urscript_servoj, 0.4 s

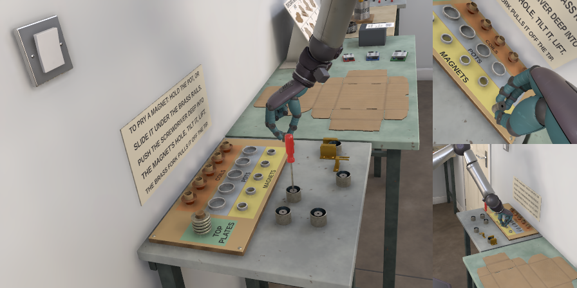R joints 6 64 -30 88 -83 -48 59, 593 -161 66, -1 0 -100, 91 40 -1, 8, tips 15 36 123, 24 60 125, 6 57 125, -10 43 56, -22 41 51. Torso joints 788. Base. Camera 242 772 554, 46 -77 -44, -88 -44 -15
servoj([0.1084, 1.1204, -0.5190, 1.5410, -1.4425, -0.8330, 1.0384])
rq_move(235)
set_thumb([0.015, 0.036, 0.123])
set_index([0.024, 0.060, 0.125])
set_middle([0.006, 0.057, 0.125])
set_ring([-0.010, 0.043, 0.056])
set_little([-0.022, 0.041, 0.051])
set_torso([0.788])
set_base([0.000, 0.000, 0.0000])

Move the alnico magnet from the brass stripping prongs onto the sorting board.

servoj([0.0512, 1.1612, -0.4992, 1.4734, -1.3145, -0.6041, 1.2598])
rq_move(255)
set_thumb([0.017, 0.047, 0.120])
set_index([0.022, 0.051, 0.122])
set_middle([0.006, 0.054, 0.123])
set_little([-0.021, 0.041, 0.051])
set_base([0.000, 0.000, 0.0005])
